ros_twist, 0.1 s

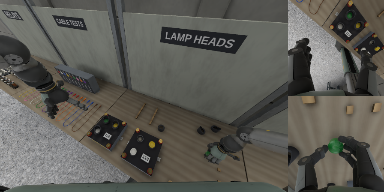R 288 -443 62, 0 1 -100, -89 45 1, 38, tips 0 -29 144, 23 15 146, 0 27 146, -23 13 147. L 424 379 391, -1 0 -100, 17 -98 0, 126, tips 0 76 145, 23 -74 147, 0 -74 147, -23 -74 147. Base. Camera 133 -2 802, 69 -1 -72, -1 -100 0

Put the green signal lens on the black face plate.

right_twist: {linear: {x: 0.051, y: 0.225, z: 0.046}, angular: {x: 0.00, y: -0.01, z: 0.07}}
right_gripper: {position: 0.023}
right_thumb: {thumb_x: 0.000, thumb_y: 0.000, thumb_z: 0.000}
right_index: {index_x: 0.000, index_y: 0.000, index_z: 0.000}
right_middle: {middle_x: 0.000, middle_y: 0.000, middle_z: 0.000}
right_ring: {ring_x: 0.000, ring_y: 0.000, ring_z: 0.000}
left_twist: {linear: {x: 0.000, y: 0.000, z: 0.000}, angular: {x: 0.00, y: 0.00, z: 0.00}}
left_gripper: {position: 0.126}
left_thumb: {thumb_x: 0.000, thumb_y: 0.000, thumb_z: 0.000}
left_index: {index_x: 0.000, index_y: 0.000, index_z: 0.000}
left_middle: {middle_x: 0.000, middle_y: 0.000, middle_z: 0.000}
left_ring: {ring_x: 0.000, ring_y: 0.000, ring_z: 0.000}
cmd_vel: {linear: {x: 0.000, y: 0.000}, angular: {z: 0.00}}
